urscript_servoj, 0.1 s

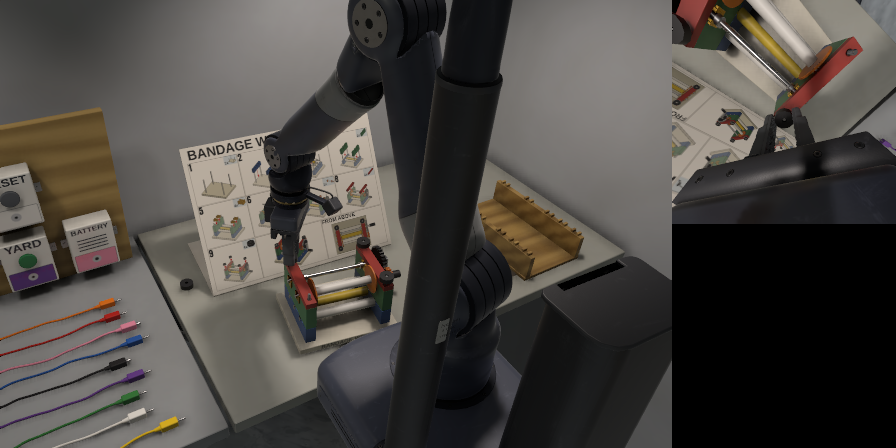R joints -17 30 108 0 42 144, 405 104 133, 0 0 -100, -80 61 0, 25. Torso joints 582. Base. Camera -409 462 851, 71 -39 -59, -46 -89 4
servoj([-0.2926, 0.5269, 1.8828, -0.0058, 0.7321, 2.5179])
rq_move(196)
set_torso([0.582])
set_base([0.000, 0.000, 0.0000])

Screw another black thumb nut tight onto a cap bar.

servoj([-0.2914, 0.5273, 1.8800, -0.0059, 0.7361, 2.6737])
rq_move(219)
set_base([0.000, 0.000, 0.0001])
